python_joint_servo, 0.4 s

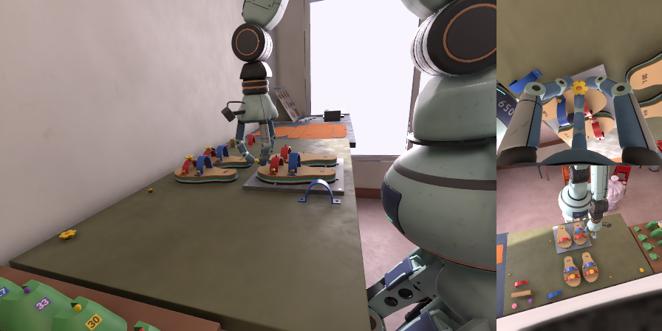R joints -1 14 131 1 26 54, 339 9 91, 1 1 -100, 59 -81 0, 24, tips 0 -20 147, 17 10 146, -17 10 147. Torso joints 261. Base. Camera 161 571 254, 33 -90 -29, -94 -32 -8
arm.servo_j([-0.019, 0.245, 2.286, 0.015, 0.454, 0.949])
arm.gripper.move(0.024)
arm.move_thumb(0.000, -0.020, 0.147)
arm.move_index(0.017, 0.010, 0.146)
arm.move_middle(-0.017, 0.010, 0.147)
torso.move(0.261)
base.move(0.000, 0.000, 0.000)

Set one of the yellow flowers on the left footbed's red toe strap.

arm.servo_j([0.194, 0.209, 2.324, 0.068, 0.461, 0.807])
arm.gripper.move(0.009)
arm.move_thumb(0.000, -0.017, 0.146)
arm.move_index(0.014, 0.008, 0.145)
arm.move_middle(-0.013, 0.007, 0.145)
